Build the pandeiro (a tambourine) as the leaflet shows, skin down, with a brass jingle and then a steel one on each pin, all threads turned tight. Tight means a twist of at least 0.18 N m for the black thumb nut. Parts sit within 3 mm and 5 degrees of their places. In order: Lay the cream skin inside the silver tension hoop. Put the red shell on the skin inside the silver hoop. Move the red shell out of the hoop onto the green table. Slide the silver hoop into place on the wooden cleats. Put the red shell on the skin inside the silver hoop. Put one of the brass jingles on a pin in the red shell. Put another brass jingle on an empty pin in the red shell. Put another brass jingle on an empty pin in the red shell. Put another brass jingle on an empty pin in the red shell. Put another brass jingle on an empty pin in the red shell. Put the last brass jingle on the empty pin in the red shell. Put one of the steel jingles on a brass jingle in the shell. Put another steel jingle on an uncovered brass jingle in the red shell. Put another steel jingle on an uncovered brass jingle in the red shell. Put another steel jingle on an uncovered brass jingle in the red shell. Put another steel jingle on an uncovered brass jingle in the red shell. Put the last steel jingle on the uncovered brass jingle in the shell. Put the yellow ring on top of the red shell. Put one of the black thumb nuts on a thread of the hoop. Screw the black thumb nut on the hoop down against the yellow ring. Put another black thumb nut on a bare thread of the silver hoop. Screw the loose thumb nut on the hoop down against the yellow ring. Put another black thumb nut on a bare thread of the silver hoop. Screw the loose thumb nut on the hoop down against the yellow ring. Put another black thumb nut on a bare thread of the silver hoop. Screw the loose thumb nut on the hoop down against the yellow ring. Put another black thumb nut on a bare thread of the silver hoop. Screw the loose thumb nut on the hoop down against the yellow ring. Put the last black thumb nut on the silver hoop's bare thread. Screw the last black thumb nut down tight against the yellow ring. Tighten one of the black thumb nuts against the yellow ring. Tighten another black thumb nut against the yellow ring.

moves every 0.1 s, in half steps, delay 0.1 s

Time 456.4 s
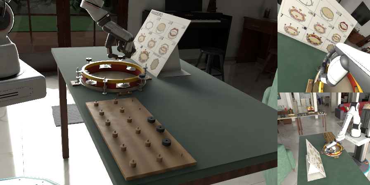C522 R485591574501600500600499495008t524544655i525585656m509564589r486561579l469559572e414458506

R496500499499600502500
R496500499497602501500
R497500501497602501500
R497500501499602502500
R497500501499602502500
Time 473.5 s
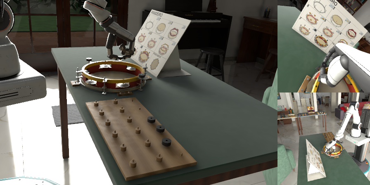C522 R485592574500600500591500541010t524543654i525587657m509562605r486557593l470555584e415453497

Rt501508497i501492496r500500496
Rt501508498i501491497m500500495r500500496l501501496
R499496497500502500500m500500495r499500496l501501496
R499496497500532500500r499500496
R499498497501570498500m500500496r500501496l500501497
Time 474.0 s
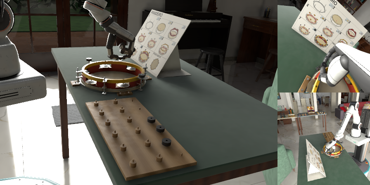C522 R485592574499600500595501531007t525545654i525585656m509561597r486557586l470556578e415454498

R498498499501592498500t501508497m500500496r500501496l500501497
R498498499498600499500
R496498499497602501500m500501496r499501497l500501497
R496498499497604501500
R496498501497604501500
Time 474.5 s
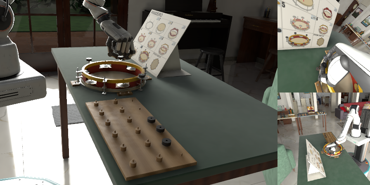C522 R485592574501600500582500442007t524545654i525585656m509562591r486558581l469558574e417465515

R497500501497604501500m500502498r500502498l500501498
R497500501499606502500
R497498501499604502500
R500498500499604502500r500502499
R502500501501606503500
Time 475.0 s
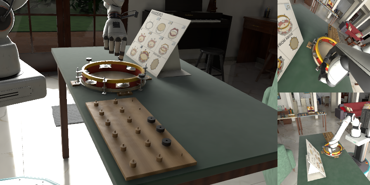C522 R484592574501600499495499400008t524545654i525585657m509564589r486560580l469559572e430486528

R502500501502604501500
R502498501502604501500
R504498501503604503500
R504498499503598503500
R504498499504582501500
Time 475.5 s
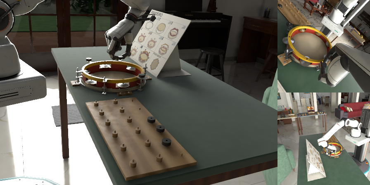C522 R484592575500600498414499448008t524545654i525585656m509564589r486561579l469559572e444497524

R503498499504544501500
hold
hold
R501498496502494501500t501507498i501493497
R501498496500488500500t500503499i500497499
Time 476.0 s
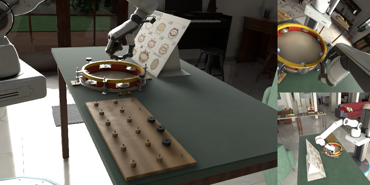C522 R484592575499600499407499464008t524545654i525585656m509564589r486561579l469559572e446495521

R501498498500476500500t500499500i500501500
R499498497500460500500
R497500495500436500500t500498500i500501500
R497500495501414498500t500497500i500501500
R497498497499402497500t500496500i500503499
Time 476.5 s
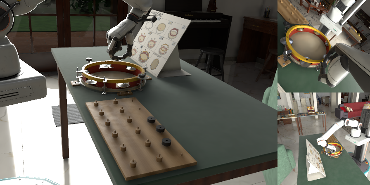C522 R484592575499600501434500424012t524543654i525589657m509564589r486561579l469559572e441495526

R499498496497400497500t500496500
R502498492496402499500t500499500i500502499m500499502r500499501l500499501
R500498494498402499500t500501500m500499508r500498506l501498505
R499496496499402497500m500497511r500498505l502496506
R499496496499402497500m500498511r500498509l501498508
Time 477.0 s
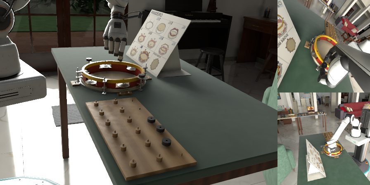C522 R484592574499600500523500403015t524541654i525591656m509562596r486559584l469557576e426480525

R499496496499402497500m500500508r500499506l500499504
R501496496501402498500m500501505r499500505l500500503
R501496496501402498500r500500503l501500502
R501496496501402498500r500500503l501500502
R499498497501400498500l501500503
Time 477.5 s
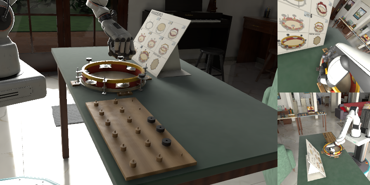C522 R485592574500600499592500462014t524541654i525592656m509562605r486558591l470556582e416462511

R499498497503404499500r500499502
R501498498502404501500m500500501
R499496497502410501500l500500501
R497496495504442499500
hold
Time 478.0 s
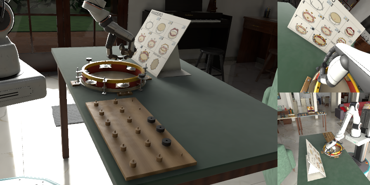C522 R485592574500600499592500540014t524541654i525592656m509562605r486557594l470555584e415453497

R499498497502498501500
hold
R501498498
hold
Rt500502500i500498500
Rt500505500i500495500
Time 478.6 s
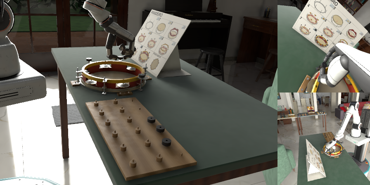C522 R485592574500600499591500541014t524542654i525591656m509562605r486557594l470555584e415453497

hold
Ri501495500
Rt500498500i500499500
Rt500501499i500497499m500500499r500500499l501500499
Rt501505498i501494497m500500495r500500496l501501496
Rt501508497i502492496
R499498497500504500500m500500495r500500496l501501496
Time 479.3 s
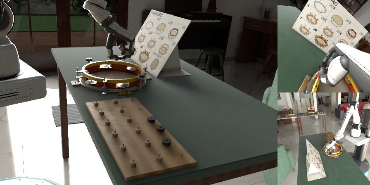C522 R485592574500600499591500541008t525545654i525586656m509562602r486557591l470556582e415453497

R501498498500536500500t500508497i501491496m500500496r500500496l501501497
R501496498502574501500i501491497m500500496r500500496l501501497
R498496499501594498500t501508497i501492497m500500496r500501496l500501497
R496498499498600499500t501509497m500500496r500501496l500500497
R496498499497600501500i501493497m500500496r499501496l500501497
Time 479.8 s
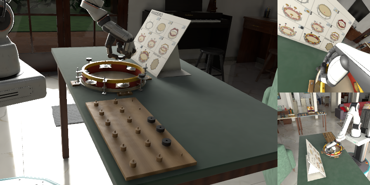C522 R485592574501600500599499485007t524545654i525585656m509562596r486558585l470558577e415459508

R496498499497602501500m500500496r499501496l500501497
R496498499497604501500m500501496l500501497
R497498501499604502500
R497498501499604502500m500502498r500502498l500501499
R497498501499604502500
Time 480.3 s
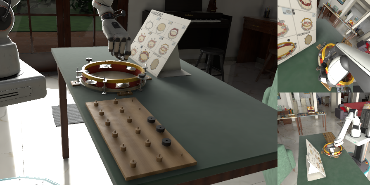C522 R484592574501600500542499409008t524545654i525585657m509563590r486558581l469559573e424477524

R499498502499604502500
R500498500501604503500
R502498501501606503500
R502498501501606503500
R502498501502604501500
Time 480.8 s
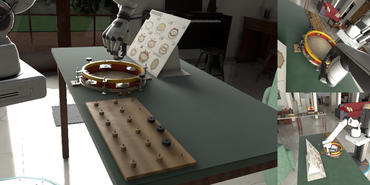C522 R484592575501600498446499416008t524546654i525586657m509564589r486560580l469560572e440496527

R502498501504598501500
R503496499504578501500
R503496499504540501500
R501498498504510501500
hold
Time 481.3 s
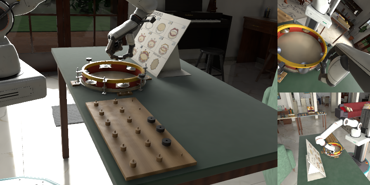C522 R484592575500600498406499465008t524546654i525586657m509564589r486560580l469560572e446495521

hold
R501498498502496501500t501505498i501496498
R501498498500488500500t500501500i500499500
R499498497500476500500t500499500i500501500
R499498497500462500500t500498500i500501500
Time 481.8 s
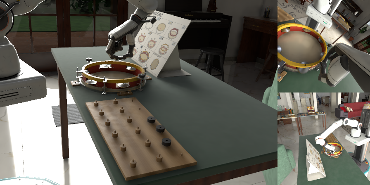C522 R484592575500600499409499459009t524545655i525587657m509564589r486560580l469560572e445496522

R497498497500436500500t500497500i500501500
R497500495500412500500t500497500i500502500
R497498495499402497500t500497500i500503499
R497498495497402497500
R497498495497402497500t500499500i500503499m500499502r500499501l500499501
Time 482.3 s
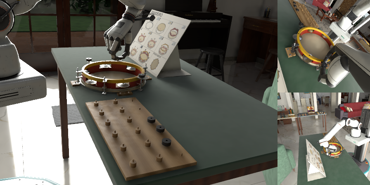C522 R484592575500600500459500409015t524541654i525590657m509564589r486560580l469560572e435491528

R499498496499402497500t500501500i499501500m500499507r500500505l501497504
R499496496498402499500t500501500m500497511r500498505l501496506
R501496496499400497500m500498511r500498510l501498507
R501496496499400497500m499500508
R499496496499404497500m499501505r500499506l501500503
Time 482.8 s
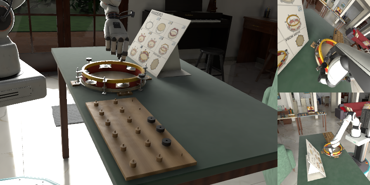C522 R485592574499600500550500413014t524542654i524592656m509561601r486557588l469556579e421472521

R501496496501404498500r500500503l501500502
R501498496503402499500m500500502r500500503l500500502
R501498496503402499500l500500503
R499498496503404499500
R501496498503404499500
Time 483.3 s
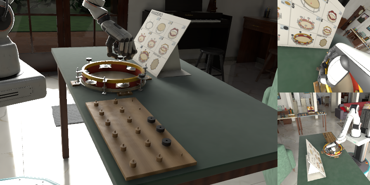C522 R485592574500600499599500489014t524542655i524592657m509562605r486557594l469556584e415457504

R499496496502410501500
R497498495502442501500
hold
hold
R501496498502500501500
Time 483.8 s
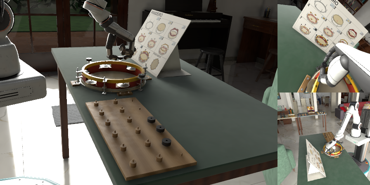C522 R485592574500600499591500541014t524541655i524592657m509562605r486557594l469556584e415453497

hold
hold
Rt500502500i500498500
Rt500505500i500495500
hold
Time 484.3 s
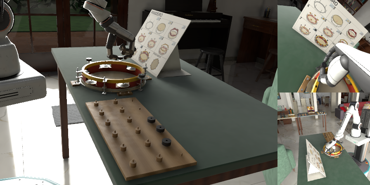C522 R485592574500600499591500541012t524543655i524591657m509562605r486557594l469556584e415453497

Ri501495500
Rt500497500i501495500
Ri500498500
Rt500502498i500497498m500500499r500500499
Rt501507497i501494496m500500496r500500496l501500496
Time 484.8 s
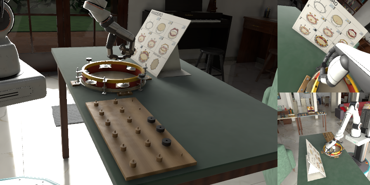C522 R485592574500600499591500541010t524543654i525587657m509562605r486557594l469556584e415453497

Rt501509497i501492496m500500495l501501496
Rm500500495r500500496
R499498497501504498500t501508498i502491497m500500495r500500496l501501496
R499498497501536498500m500500496r500500496
R499498497500574500500m500500496r500500496l500501497
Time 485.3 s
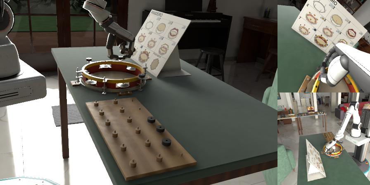C522 R485592574500600500595500531007t524545654i526585656m509562597r486557587l470557578e415454498

R498498499500594500500t501509497i501492496m500500496r499501496l500501497
R496498499500598500500
R496498499498602499500m500500496r500501496l500501497
R496498501497604501500
R497498501497604501500m500501497r500501497l500501497
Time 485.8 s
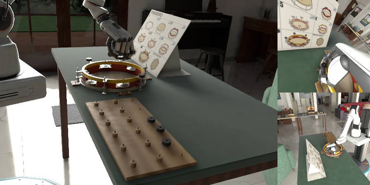C522 R485592574501600500581499441007t524545654i525585656m509562591r486558582l469559574e417465515

R497500501499606502500
R497500501499606502500m500502498r499502499
R499498502499604502500
R499498502501606503500
R500498500501604503500t502508497r500502499
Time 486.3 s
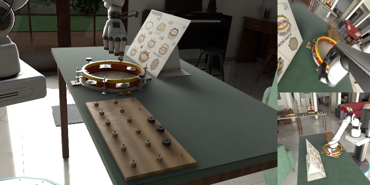C522 R484592575502600499493499400008t524546654i525586657m509564589r486560580l469559572e430486527

R502500501501604503500
R502500501501604503500
R502498501503602503500
R504498499503600503500
R503496499504578501500
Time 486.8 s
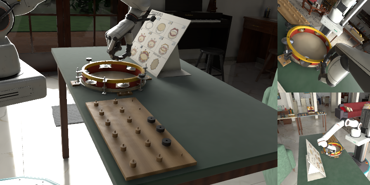C522 R484592575500600498414499450008t524545654i525585656m509564589r486561579l469559572e444497524

R503496499504540501500
hold
hold
R501498498502494501500t501507497i501493497
R501498496502488501500t500503499i500497499
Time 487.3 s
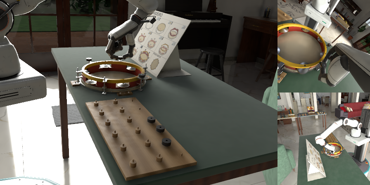C522 R484592575499600499407499464008t524546654i525586656m509564589r486561579l469559572e446495521

R499498497500476500500t500499500i500501500
R499498497500460500500t500498500
R497500495500436500500t500498500i500501499
R497500495501414498500t500497500i500502500
R497498497499402497500t500496500i500503499
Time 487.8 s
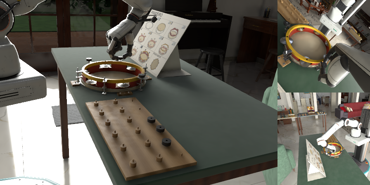C522 R484592575499600501435500424012t524543654i525589657m509564589r486561579l469559572e441495526

R497498495496400499500
R499498496496402499500t500499500i500503500m500499502r500499501l500499501
R499498496499402497500t500501500i500501500m500499508r500496504l501498505
R499496496499402497500m500497511r500497509l501496506
R500496494499402497500m500498511r500500507l501498508
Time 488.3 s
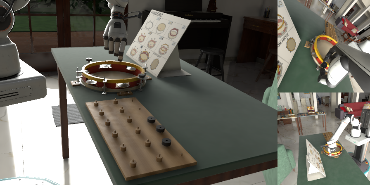C522 R484592574499600500523500403015t524541654i525592656m509562596r486558584l469557576e426480525

R500496494499400497500m500500508r500499504l500499504
R499496496501404498500m500501505r500500503l501500502
R501496496501404498500m500501503r500500503l501500502
R501498496501402498500r500500503
R501498498501402498500r500500503l500500503
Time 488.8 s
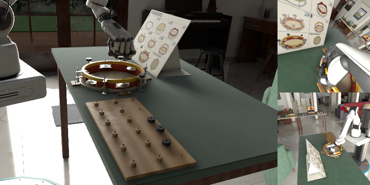C522 R485592574500600499593500462014t524541654i525591656m509562605r486558591l470556582e416462511

R501496498503404499500m500500501r500500503
R501496496502406501500r500499502l500500502
R499498496502410501500
R497498495504442499500
hold
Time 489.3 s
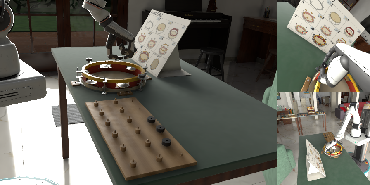C522 R485592574500600498592500540014t524541654i525591656m509562605r486557594l469556584e415453497

hold
hold
Rt500502500i500498500
Rt500505500i500496500
hold
Ri500496500
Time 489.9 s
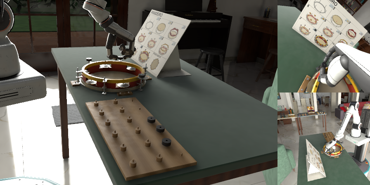C522 R485592574500600500591500541010t524544654i525589656m509562605r486557593l469556584e415453497

Rt500498500i500496500
Rt500499500i500499500
Rt501503498i501497498m500500498r500501498l501500498
Rt501507497i501494496m500499495r500500496l501501496
R498498499500504500500t501508497i501493496r500500496
R500498500500536500500t500508497i501492497m500500495r500500496l501501496
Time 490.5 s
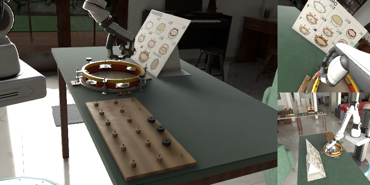C522 R485592574500600500592500540007t525545654i525586655m509561601r486557590l470556581e415453497

R499496497500574500500m500500495r499500496l501501497
R498496499500592500500t501508498r499500496l500501497
R498498499498598499500m500500496r500501496l500501497
R496498499497602501500t501509497i501493497m500500496r500501496l500501497
R496498499497602501500
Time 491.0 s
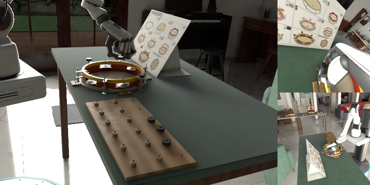C522 R485592574501600500591500458007t524545654i525585656m509561595r486558584l470558576e416462511

R496498501497604501500m500500496r500501496l500501497
R497498501499606502500
R497498501499604502500t502509497m500501497r499502498l500501498
R498498499499604502500
R499500502499606502500m500502499r499502499l500500499
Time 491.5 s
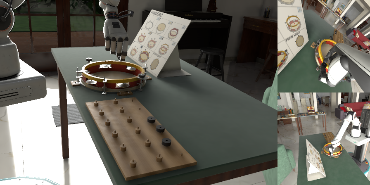C522 R484592574501600499514499401007t524546654i525586656m509562590r486559580l469560573e427482526

R500498500501606503500
R500498500501604503500
R502498501501604503500
R502498501502606501500
R503498499504602501500
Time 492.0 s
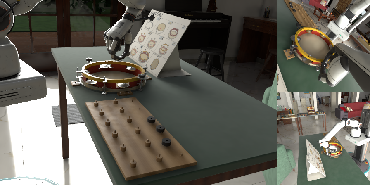C522 R484592575501600498424499435008t524546654i525586656m509564589r485560580l469559572e442497526

R503498499504578501500
R501496498503538503500
hold
hold
R499498497503496499500t501506498i501494498
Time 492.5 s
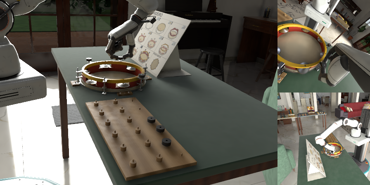C522 R484592575499600498406499466008t524546654i525586656m509564589r485560580l469559572e446495521

R499498497503490499500t500502499i500498499
R499498497500476500500t500499500i500501500
R499498497500460500500t500499500i500501500
R499500497500434500500t500498500i500502500
R497500495498412499500t500498500i500502500
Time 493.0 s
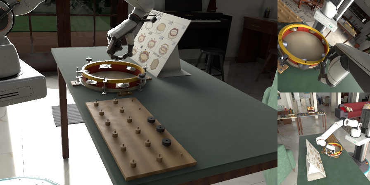C522 R484592575499600500423499437011t525544655i525588657m509564589r485560580l469559572e443496525

R497500495499404497500t500497500i500503500
R497498495499402497500i500502499
R499496496499402497500
R499496496497402497500m500499504r500499502l500499502
R501496496497402497500i500501501m500499508r501496505l501496504
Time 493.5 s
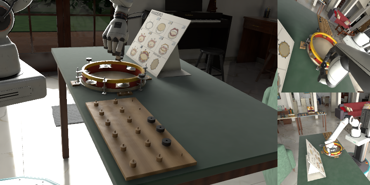C522 R484592574500600500504500400015t524541655i525591656m509563590r485560580l468559572e429484527

R501496496499400497500m500499508r501498508l500499506
R502496494501402498500t500501500m500500509l501497506
R501496496501402498500m500500508r500500504l501499508
R501496496501402498500r499500503
R501496496501402498500m499500503r499500503l501500503
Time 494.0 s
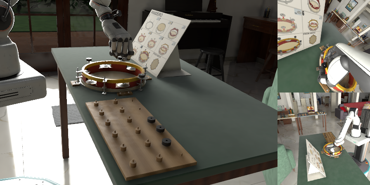C522 R485592574499600499583500445014t525542655i525592657m509562604r486557589l469555583e417465515

R501496496501402498500r500500503l501500501
R501498498503402499500r500500503
R501498498503406499500r500500503l500500501
R499496497503412499500
R499496497504444501500
